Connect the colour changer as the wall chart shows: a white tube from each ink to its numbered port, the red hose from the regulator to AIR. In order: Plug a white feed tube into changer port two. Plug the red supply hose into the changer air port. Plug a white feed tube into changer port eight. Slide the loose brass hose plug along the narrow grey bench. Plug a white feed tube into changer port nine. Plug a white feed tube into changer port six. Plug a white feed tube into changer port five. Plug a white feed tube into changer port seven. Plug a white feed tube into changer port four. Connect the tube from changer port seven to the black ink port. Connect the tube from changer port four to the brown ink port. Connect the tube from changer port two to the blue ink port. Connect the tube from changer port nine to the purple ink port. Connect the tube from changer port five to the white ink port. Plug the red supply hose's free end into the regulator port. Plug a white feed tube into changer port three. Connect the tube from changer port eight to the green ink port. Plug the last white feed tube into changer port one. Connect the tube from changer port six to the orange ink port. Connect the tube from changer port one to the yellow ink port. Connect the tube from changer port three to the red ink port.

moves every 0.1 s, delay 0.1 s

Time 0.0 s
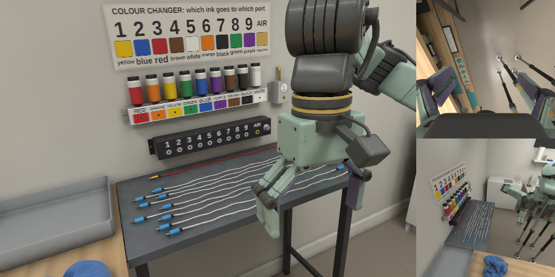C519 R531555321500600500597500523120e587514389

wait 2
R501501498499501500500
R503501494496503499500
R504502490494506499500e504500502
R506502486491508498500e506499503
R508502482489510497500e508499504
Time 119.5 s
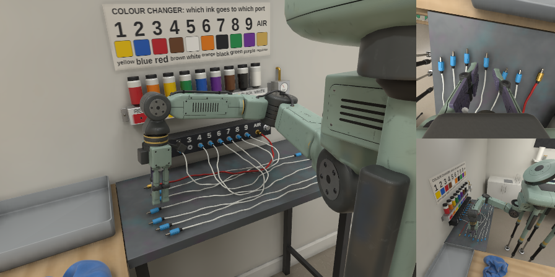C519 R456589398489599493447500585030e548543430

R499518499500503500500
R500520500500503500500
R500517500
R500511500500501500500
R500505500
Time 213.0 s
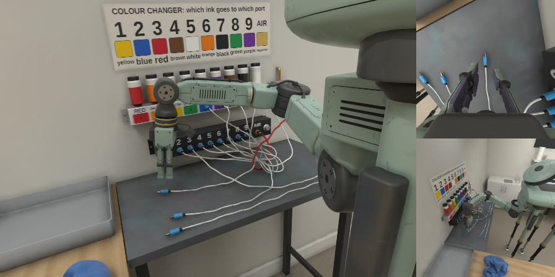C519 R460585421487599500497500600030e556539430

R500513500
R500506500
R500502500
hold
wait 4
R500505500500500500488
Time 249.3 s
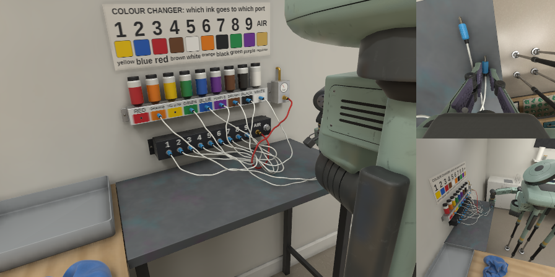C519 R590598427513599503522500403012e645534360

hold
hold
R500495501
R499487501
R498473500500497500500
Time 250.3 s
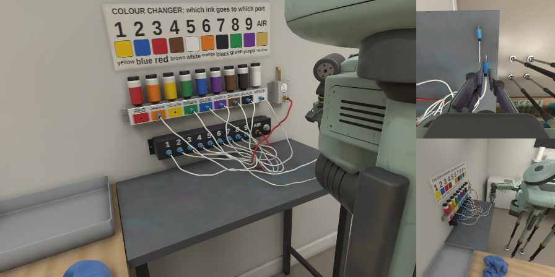C519 R588574428512599506541501409012e643526359

R493443501499482500500e491481507
R488445501500482499500e490481510
R477452502500482499500e487480518
R465460503500482500500e484485530
R455473504500483500500e482495542
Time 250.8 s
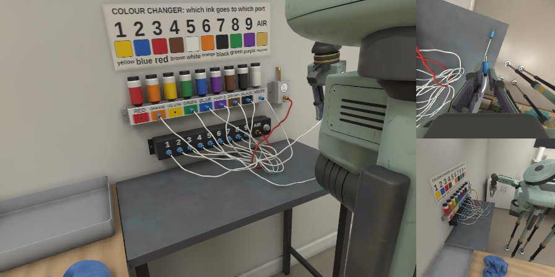C519 R580546428510599510567500426012e638516363

R448483505500483500500e478499548
R444489505500482500500e473498549
R444491504500482500500
R443491503500482500500
R443492504501482500500
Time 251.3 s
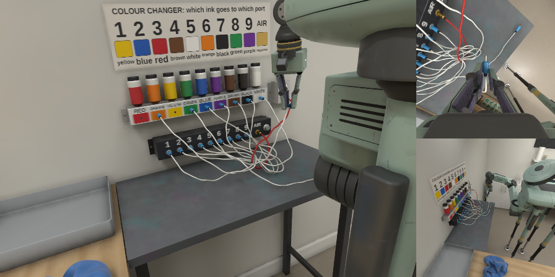C519 R550538431507599512589499454012e622512390

R443493505501482501500
R443494504500482501500e461489529
R445495504500483501500e460495530
R444496504501483501500e457499531
R444499504501482501500e456500528
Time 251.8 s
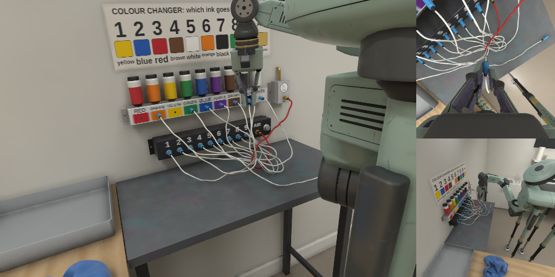C519 R521535433503599514599500484012e601508407

R444500504501482500500e455498522
R442500504501482501500e453498519
R442500505501483501500e452499517
R444500505501483501500e452500514
R445501505501482501500e452502512
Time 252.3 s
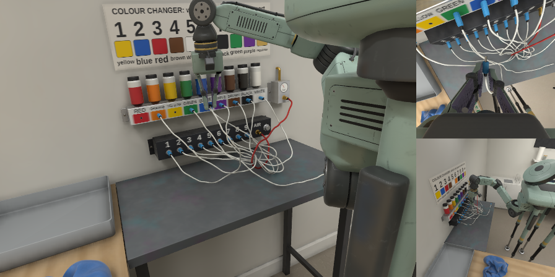C519 R494534435499599514599500512012e581507415

R450507510501483501500e457506510
R457513516501484501500e464510510
R471518520501488501500e477513509
R484518520501492501500e489513507
R493512517500496501500e495509504
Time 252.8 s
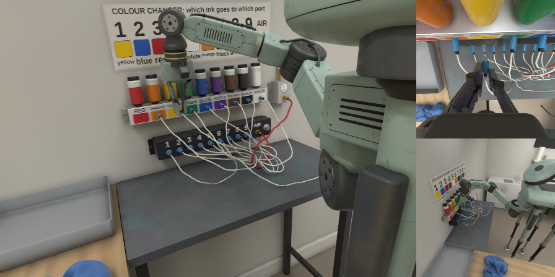C519 R472541443494599514592500539012e560511421

R496505513
hold
R500500502
hold
hold
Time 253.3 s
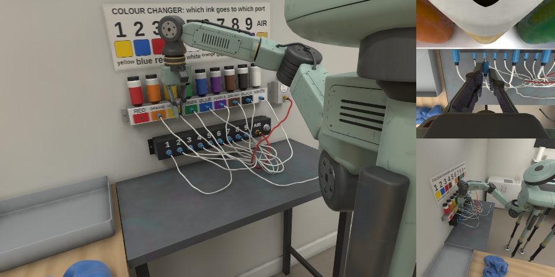C519 R471542446494599514592500540012e559513422

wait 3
R499500503
R497501506
R496501507
R497500506
R497499506
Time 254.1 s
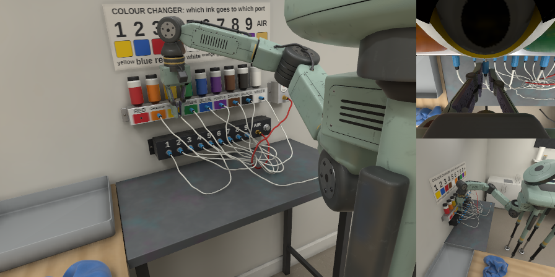C519 R470542449494599514592500540012e557513422

R498500506
hold
hold
hold
R498500505502500501500
R497500508504500501500
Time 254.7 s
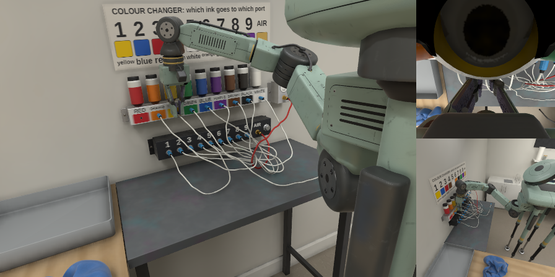C519 R469542450493599514592500540012e556514422

R497500508
R496500509
hold
hold
hold
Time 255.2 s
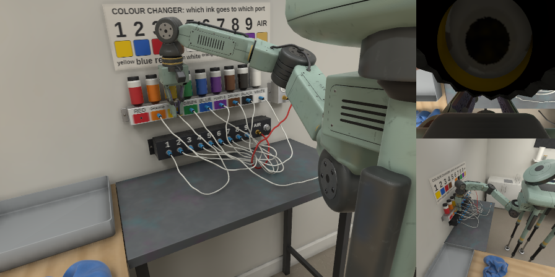C519 R469542452494599515591499540012e555514422

R500500501
R501500498
R502500498
hold
R501499498
hold
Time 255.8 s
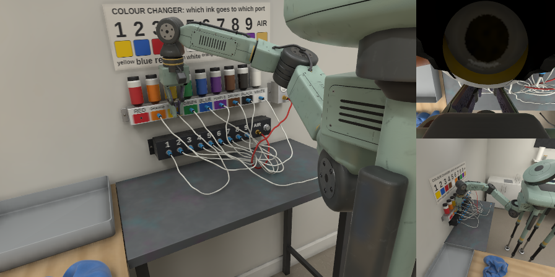C519 R469542451493598517592500540012e556514422

R501499498499501500513
hold
hold
hold
hold
hold
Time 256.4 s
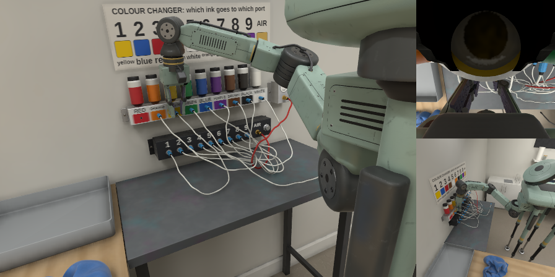C519 R469542451493598516592500540025e556514422

R501495497500500500505
R504489492
R510480484500504500500e509485493
R519476477500508500500
R534482480500512500500
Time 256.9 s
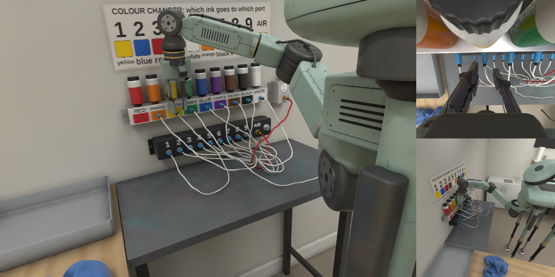C519 R473535445493598517594500535030e560509420

R549491488499515500500
R557499497499516499500e549497491
R559503500499516499500e550499489
R559505501498516499500e550502487
R559505502498516500500
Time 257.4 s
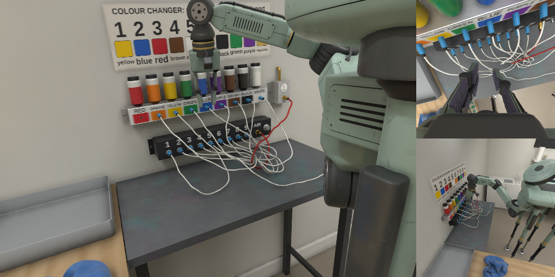C519 R501534442498598518600500508030e584507415

R558505502498516500500
R559505502499517499500
R558505502499517499500e543506478
R559506502499516499500e542506475
R559507501499516500500e540508474
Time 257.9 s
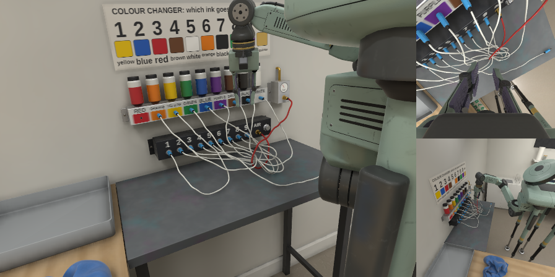C519 R531536442503599516598501479030e608511404

R558507501499516500500e538510473
R557507502499516500500e534511473
R558508502499516499500e532503466
R557509501499516499500e529496460
R557510501499516500500e526499462
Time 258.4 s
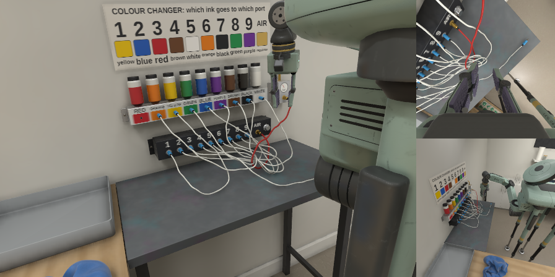C519 R558540443507599514589501454030e623515392

R557510502499516500500e524508468
R557510502499516500500e521512472
R557510502499516500500e517503467
R556511501500516500500e513495464
R556513501500516499500e512498468
